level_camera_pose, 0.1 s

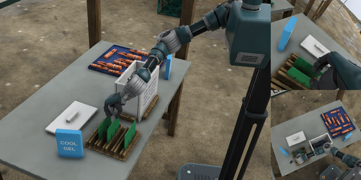R -67 899 1047, 1 100 0, -92 1 39, 18, tips 15 30 124, 23 63 126, 7 63 126, -10 40 66, -22 39 60. Base. Camera 1063, 2 58 81, 100 -4 0
R483725512501600500408501539018t500500500i500500500m500500500r500500500l500500500 B500500500

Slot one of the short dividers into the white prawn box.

R483726511500600499408501539018t500501500r500500499
